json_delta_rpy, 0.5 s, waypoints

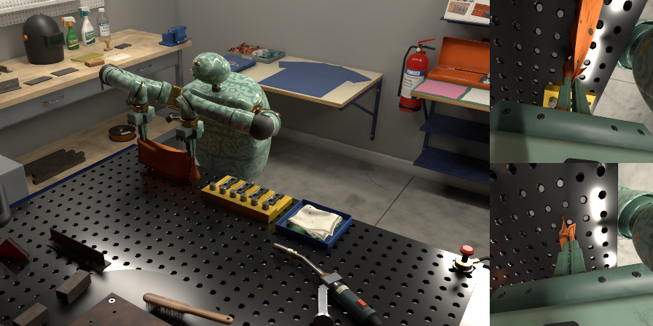R 437 -156 141, -3 0 -100, -100 1 3, 2. L 438 94 141, -2 0 -100, -100 0 2, 5. Base. Camera 1786 1235 1026, -74 -49 -47, -56 83 1

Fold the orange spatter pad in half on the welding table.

{"right": {"position": {"x": 30.1, "y": -0.6, "z": -20.8}, "rotation": {"roll": -0.1, "pitch": 3.4, "yaw": 0.0}, "grip": 0.00}, "left": {"position": {"x": 30.5, "y": -0.3, "z": -20.8}, "rotation": {"roll": 0.0, "pitch": 3.4, "yaw": 0.0}, "grip": 0.06}, "base": {"forward": -0.1, "left": -0.3, "turn_left": 0.0}}
